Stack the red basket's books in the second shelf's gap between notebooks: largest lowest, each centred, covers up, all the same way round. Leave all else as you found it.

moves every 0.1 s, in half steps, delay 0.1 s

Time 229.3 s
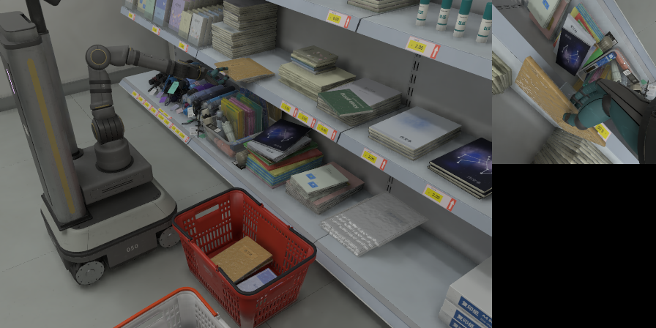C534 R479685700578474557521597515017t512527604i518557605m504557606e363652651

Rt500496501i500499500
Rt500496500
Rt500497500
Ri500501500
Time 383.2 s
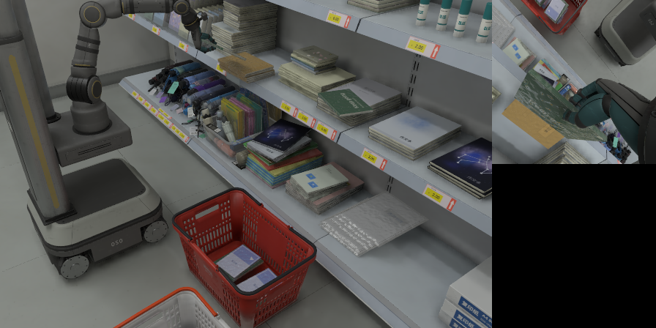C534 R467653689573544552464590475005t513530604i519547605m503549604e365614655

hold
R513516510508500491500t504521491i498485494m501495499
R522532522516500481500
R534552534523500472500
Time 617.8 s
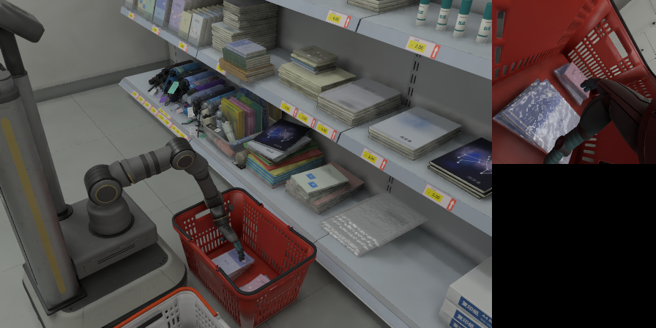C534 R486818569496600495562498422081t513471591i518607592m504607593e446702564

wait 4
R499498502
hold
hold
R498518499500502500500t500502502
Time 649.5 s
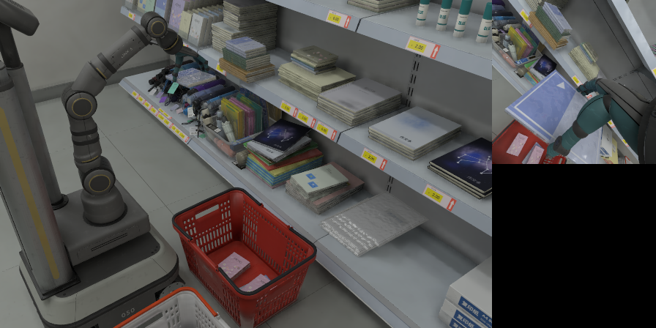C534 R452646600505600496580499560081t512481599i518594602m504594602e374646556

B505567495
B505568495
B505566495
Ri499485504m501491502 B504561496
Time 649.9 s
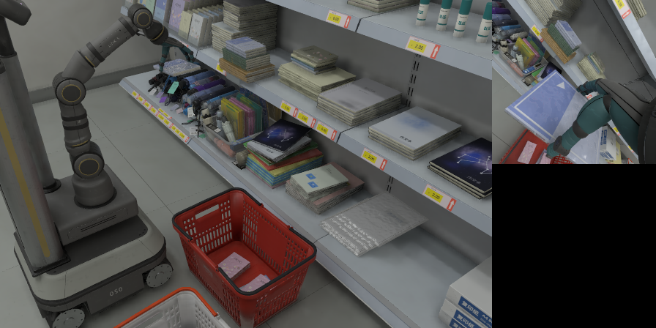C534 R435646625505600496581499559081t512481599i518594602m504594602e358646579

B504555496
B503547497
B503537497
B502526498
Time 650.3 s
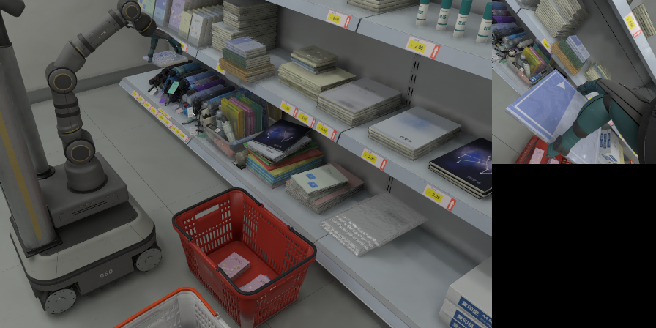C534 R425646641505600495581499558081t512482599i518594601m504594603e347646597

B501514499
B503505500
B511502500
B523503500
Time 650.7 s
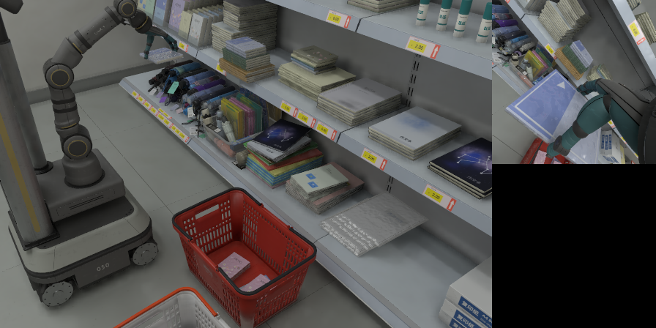C534 R424645644505600496582499558081t513482599i518594601m504594603e347646601

B536506500
B546509500
B554511500
B560512500
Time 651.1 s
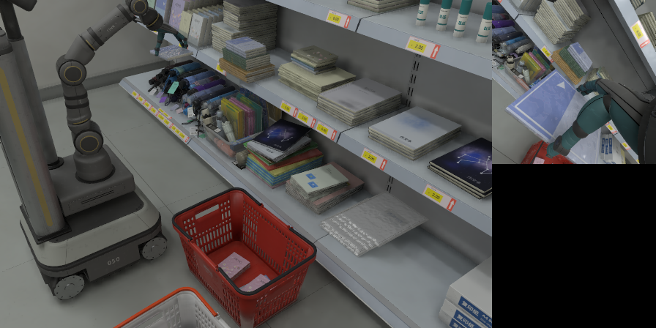C534 R435646656505600496582499558081t513482599i518594601m504594603e360646614

B565512500
B566513500
B564512500
B559511500
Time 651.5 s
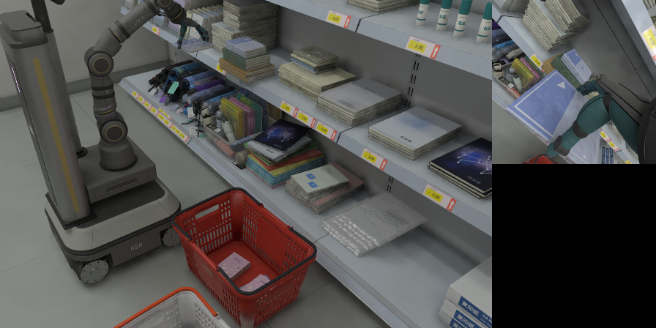C534 R454646676505600496582499558081t513482599i518594601m504594603e379646634

B553510500
B544509500
B534507500
B522504500
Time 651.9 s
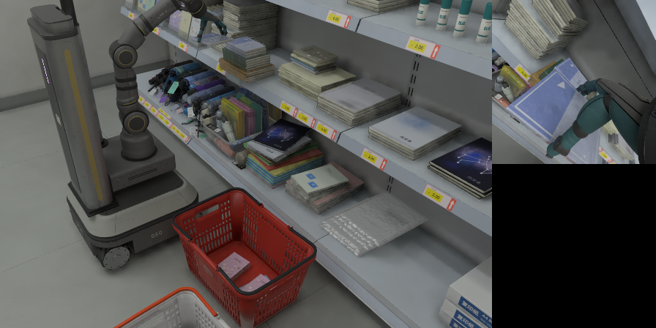C534 R470646693505600495582499558081t513482599i518594601m504594603e392646649

B510502500
hold
hold
hold
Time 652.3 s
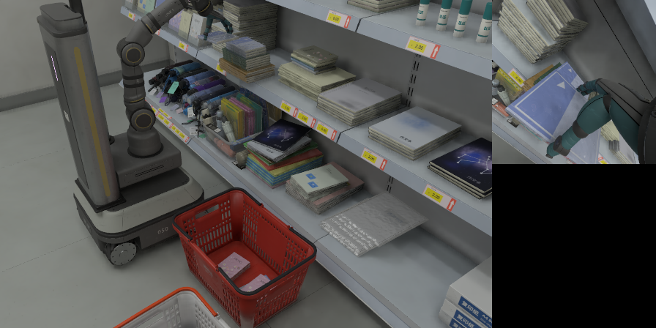C534 R471646695505600496582499558081t513482599i518594601m504594603e394646651

hold
R517504510502500501500
R535510523503500502500t501524506i499485504m500490502
R557518538506500506500
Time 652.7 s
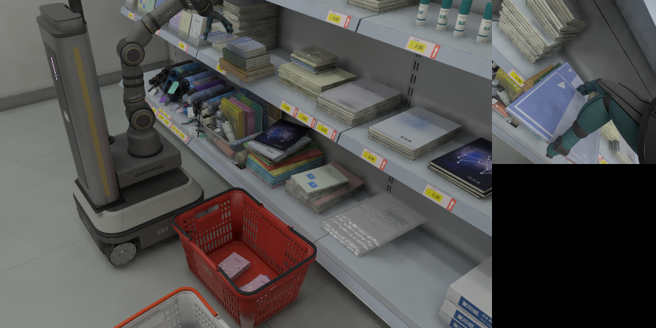C534 R473646696504600496582499558081t513482599i518594601m504594603e395646651

R573522550508500507500
R583526556509500508500
R587528558511502509500
R578526553
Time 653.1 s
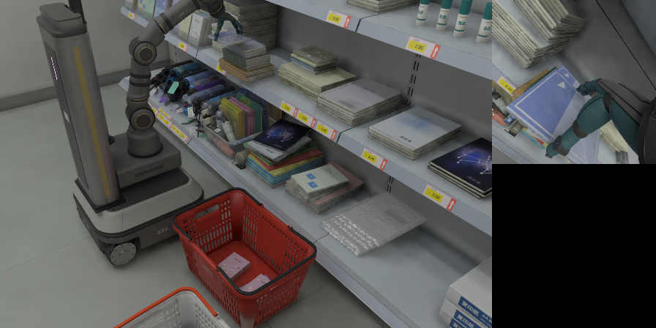C534 R485650705500600501582500558081t513482599i518594601m504594603e408647657

R569524545507500504500
R557520538
R548520533
R541518529
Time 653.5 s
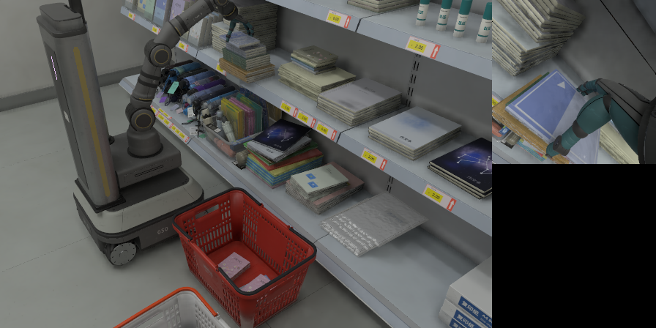C534 R495654712498600503582500558081t513482599i518594601m504594603e419652663

R534518525
R523518516
R514518508t501521505i500489503m500493501
Rt500506502i500496501m500498500
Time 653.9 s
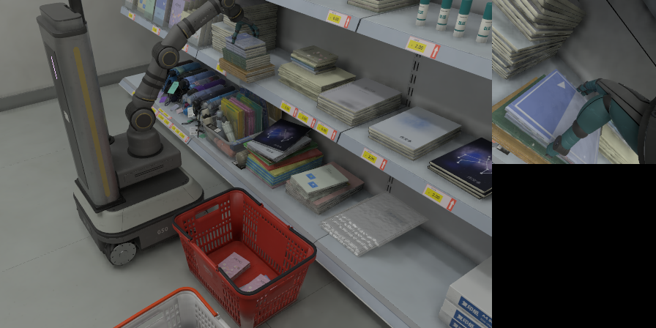C534 R499657715498600503582500558081t513482599i518594601m504594603e423654665

Rt500499500i500501500m500501500
Rt499498499i500501500m500500499
Rt499497498i500501499m500501499
Rt500497498i500501499m500502499
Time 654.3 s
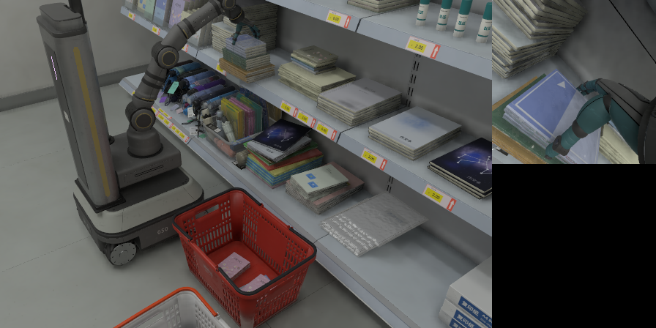C534 R499657715498600504582500558081t513479598i518597600m504596602e423654665

Rt503495496i500505496m500506496
Rt498493494i500509493m500510492
Rt498495495m500508493
Rt498498497m500505496
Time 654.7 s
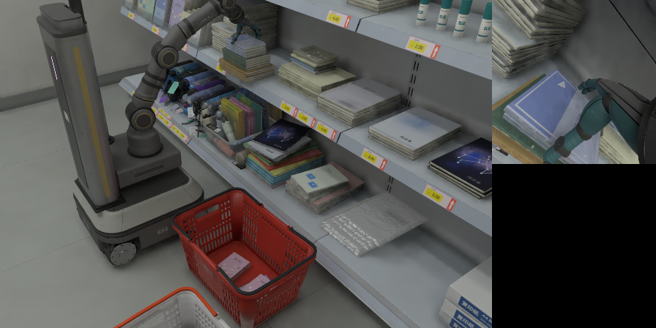C534 R499657715498600504582499558081t513472593i518605594m504605595e423654665

R500498500503500499500
R496488495507500492500
R489476491511500486500t500500501
R473470479511500485500
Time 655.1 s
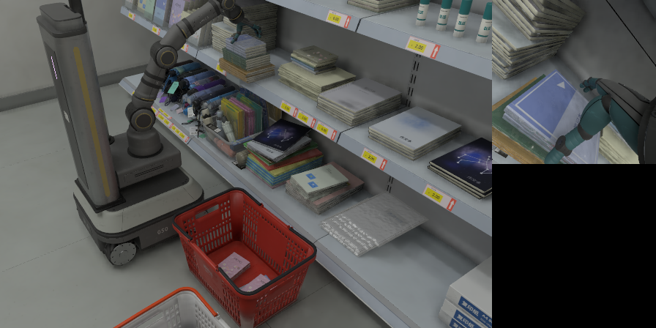C534 R498655714502600507582494558081t512472592i518606593m504607594e420652663

R454468468
R432468453501500498500
R416466441497500505500
R407466434495500509500
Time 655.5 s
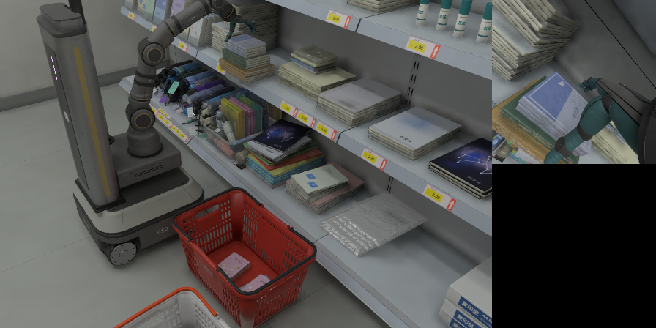C534 R490651708505600509581491557081t512472593i518606593m504607594e408647657

R405466433491500511500
R414470440491500511500
R429474451492500509500
R455484466
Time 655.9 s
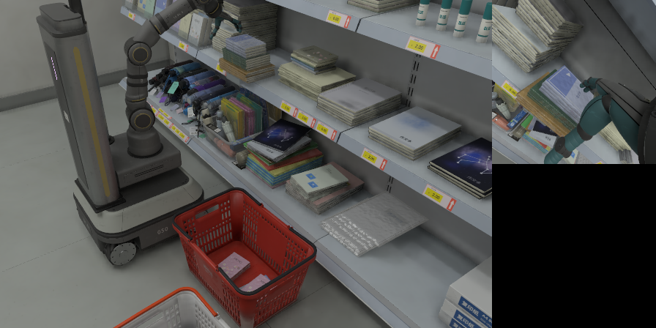C534 R475646698499600504582498557081t512472593i518606593m504607594e398646652

hold
R492496493
hold
hold
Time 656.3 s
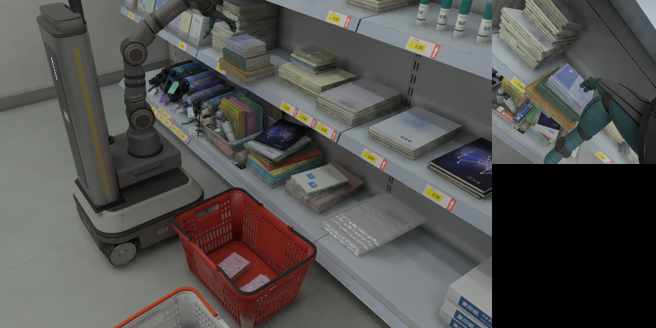C534 R473645696498600504582499557081t512472593i518606593m504607594e397646652

hold
hold
B494499500
B484497501
B471494502
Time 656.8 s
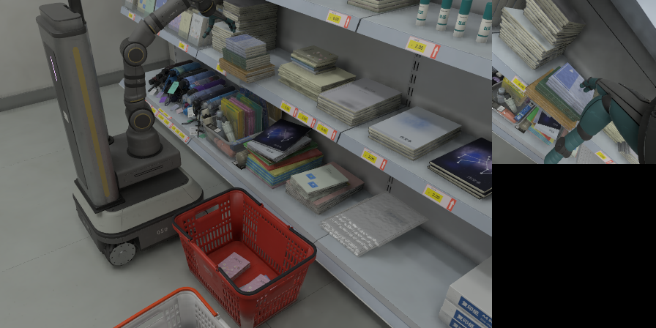C534 R470645693498600504582500558081t512472593i518606593m504607594e395646650

B460492504
B451490504
B444488505
B439487505
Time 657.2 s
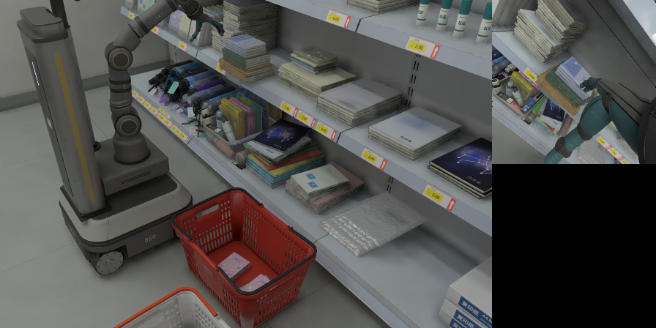C534 R457645681498600504581499559081t512472593i518606593m504607594e381646635

B435487505
B434487505
B435487505
B440487505
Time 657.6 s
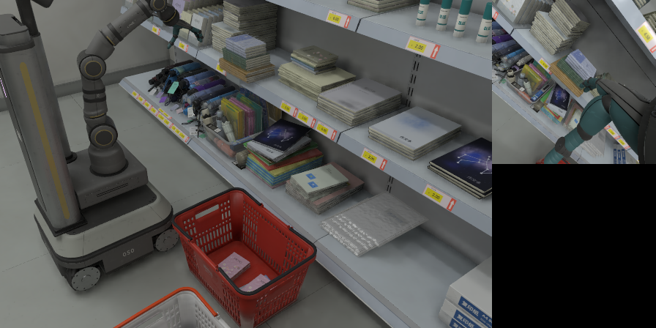C534 R437645661498600504580499560081t512472593i518606593m504607594e362646614

B446489504
B454491504
B463493503
B474494502
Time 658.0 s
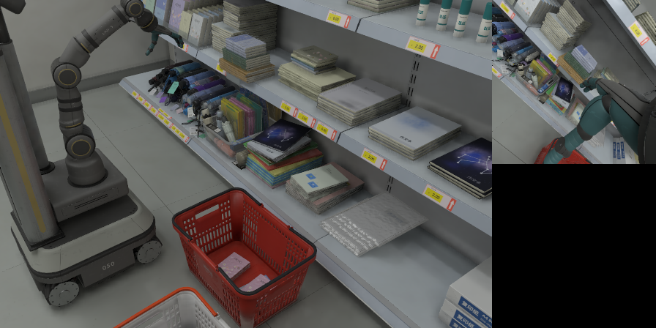C534 R423645646498600504579499561081t512472593i518606593m504607594e349646599

B486497501
hold
hold
hold
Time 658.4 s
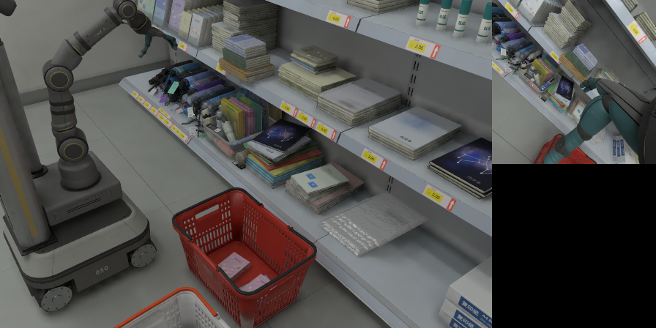C534 R421645644498600504579499561081t512472593i518606593m504607594e347646596

hold
hold
B500497500
B500489500
B499478500
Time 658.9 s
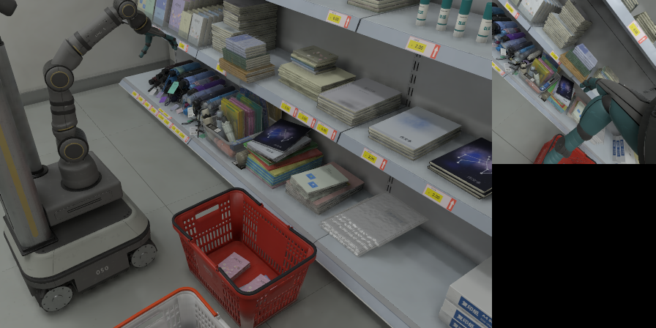C534 R422645642498600503579499561081t512472593i518606593m504607594e348646595

B498465500
B498455499
B498446499
B498440500
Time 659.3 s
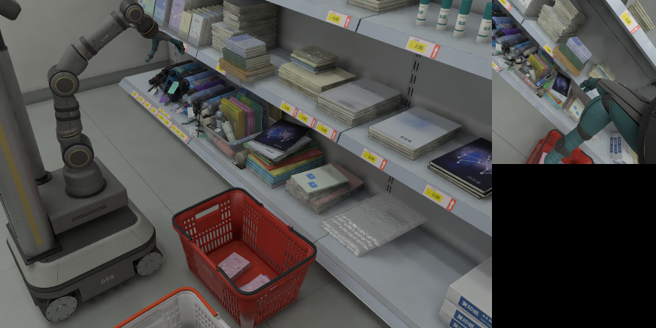C534 R434645625498600504579499561081t512472593i518606593m504607594e358646581

B497435500
B497433499
B497433499
B497435500
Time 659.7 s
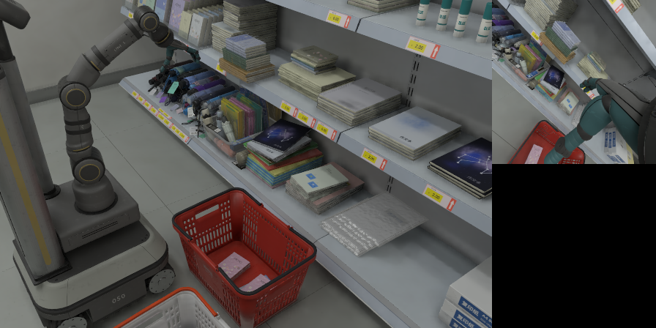C534 R450645602498600504580499561081t512472593i518606593m504607594e374646558

B498440500
B498447500
B498457499
B498467500
